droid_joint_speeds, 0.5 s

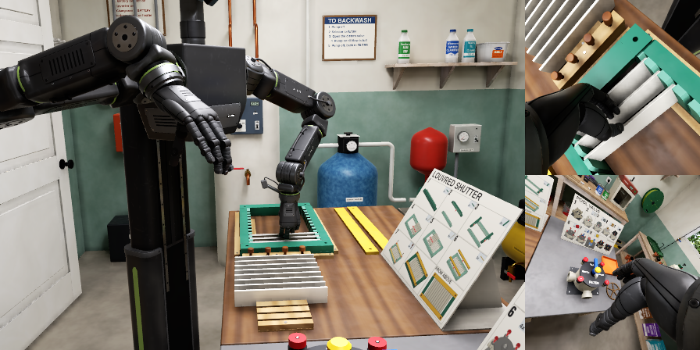R joints 121 105 -105 123 -100 71 -161, 400 -440 413, 0 0 -100, 100 0 0, 81, tips 13 -10 103, 18 89 104, 3 90 105, -11 90 102, -24 88 86. L joints 53 61 -122 126 32 -60 30, 175 255 52, -36 53 -76, -39 66 64, 14, tips 13 -26 104, 20 -52 105, 5 -52 103, -8 -34 53, -18 -33 48. Torso joints 901. Base. Camera 820 -969 539, -49 84 -21, 86 50 -2

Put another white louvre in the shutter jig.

[0.00, 0.00, 0.00, 0.00, 0.00, 0.00, 0.00, 0.00, 0.000, 0.000, 0.000, 0.000, 0.000, 0.000, 0.000, 0.000, 0.000, 0.000, 0.000, 0.000, 0.000, 0.000, 0.000, 0.09, 0.00, 0.12, 0.24, 0.04, -0.10, 0.08, 0.80, 0.000, 0.000, 0.000, -0.001, 0.000, 0.001, 0.001, 0.008, 0.000, 0.000, 0.000, 0.002, -0.001, 0.000, 0.004, 0.000, 0.000, 0.000, 0.000]
